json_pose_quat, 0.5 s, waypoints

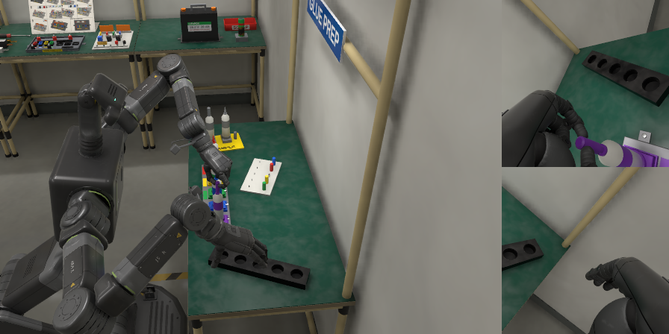R 451 -369 1022, 0 0 -100, 100 9 0, 96, tips 15 -12 123, 21 106 124, 4 106 125, -13 107 122, -28 104 102. L 418 55 922, 5 1 -100, -72 70 -3, 3, tips 18 -33 106, 19 -58 108, 6 -45 63, -10 -42 56, -22 -42 51. Base. Camera 401 -1154 1898, 8 80 -60, 99 -10 0
{"right": {"position": [0.451, -0.369, 1.022], "rotation": [0.000, 0.674, 0.739, 0.000], "gripper": 0.096, "thumb": [0.015, -0.012, 0.123], "index": [0.021, 0.106, 0.124], "middle": [0.004, 0.106, 0.125], "ring": [-0.013, 0.107, 0.122], "little": [-0.028, 0.104, 0.102]}, "left": {"position": [0.418, 0.055, 0.922], "rotation": [0.025, -0.389, 0.921, -0.007], "gripper": 0.003, "thumb": [0.018, -0.033, 0.106], "index": [0.019, -0.058, 0.108], "middle": [0.006, -0.045, 0.063], "ring": [-0.010, -0.042, 0.056], "little": [-0.022, -0.042, 0.051]}, "base": [0.000, 0.000, 0.000]}

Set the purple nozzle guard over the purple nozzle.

{"left": {"position": [0.418, 0.055, 0.911], "gripper": 0.000, "thumb": [0.019, -0.038, 0.105], "index": [0.020, -0.052, 0.105], "middle": [0.006, -0.044, 0.063], "ring": [-0.011, -0.042, 0.056]}}
